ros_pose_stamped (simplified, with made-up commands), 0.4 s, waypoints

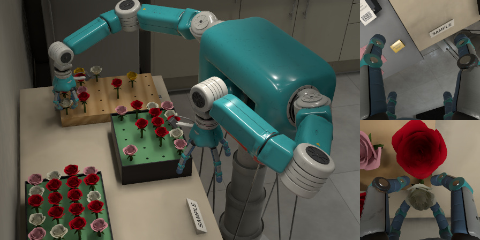R 482 -523 50, 1 0 -100, 88 47 1, 47, tips 0 -30 123, 31 0 123, 0 30 123, -31 0 123. L 350 227 305, 0 0 -100, 0 -100 0, 126, tips 0 73 123, 73 0 123, 0 -73 123, -73 0 123. Base. Camera 951 1118 1259, -40 -68 -61, -87 49 3
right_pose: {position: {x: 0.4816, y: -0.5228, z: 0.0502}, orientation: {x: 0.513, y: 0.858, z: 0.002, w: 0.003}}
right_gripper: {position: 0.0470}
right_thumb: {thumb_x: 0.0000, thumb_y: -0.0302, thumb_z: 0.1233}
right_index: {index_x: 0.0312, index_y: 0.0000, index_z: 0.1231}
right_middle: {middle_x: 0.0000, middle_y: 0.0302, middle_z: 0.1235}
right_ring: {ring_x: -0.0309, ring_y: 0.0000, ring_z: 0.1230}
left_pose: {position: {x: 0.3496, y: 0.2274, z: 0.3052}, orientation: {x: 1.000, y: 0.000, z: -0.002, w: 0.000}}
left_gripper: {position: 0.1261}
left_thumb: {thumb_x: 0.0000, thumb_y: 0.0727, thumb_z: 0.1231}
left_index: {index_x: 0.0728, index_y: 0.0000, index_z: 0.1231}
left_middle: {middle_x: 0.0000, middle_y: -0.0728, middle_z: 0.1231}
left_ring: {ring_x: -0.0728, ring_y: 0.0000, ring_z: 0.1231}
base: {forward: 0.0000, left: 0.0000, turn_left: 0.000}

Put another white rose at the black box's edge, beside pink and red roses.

right_pose: {position: {x: 0.4816, y: -0.5237, z: 0.0344}, orientation: {x: 0.513, y: 0.858, z: 0.002, w: 0.003}}
right_gripper: {position: 0.0320}
right_thumb: {thumb_x: 0.0000, thumb_y: -0.0228, thumb_z: 0.1233}
right_index: {index_x: 0.0238, index_y: 0.0000, index_z: 0.1231}
right_middle: {middle_x: 0.0000, middle_y: 0.0216, middle_z: 0.1235}
right_ring: {ring_x: -0.0246, ring_y: 0.0000, ring_z: 0.1230}
left_pose: {position: {x: 0.3497, y: 0.2273, z: 0.3052}, orientation: {x: 1.000, y: 0.000, z: -0.002, w: 0.000}}
